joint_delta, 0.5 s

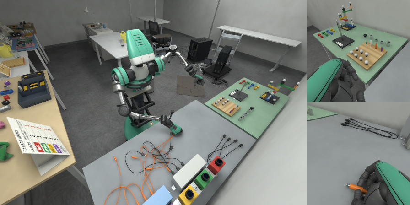R joints 61 20 -65 74 54 -43 43, 607 55 776, -12 48 -87, 97 23 0, 0, tips 18 35 106, 19 55 107, 7 45 63, -10 42 57, -22 41 51. L joints 60 117 -55 131 -121 55 -69, 440 470 990, 44 -20 -88, -42 -91 0, 14, tips 17 -27 107, 17 -68 108, 6 -43 74, -10 -40 66, -21 -39 59. Torso joints 213. Base. Camera 1018 -560 1748, -58 45 -68, 60 80 2

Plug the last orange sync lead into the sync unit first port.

R505528535555521473531499t500505498i501495498m500500499r500502499l500501500 L500500500500500501500499t500500500i500500500m500500500r500500500l500500500 B500500500
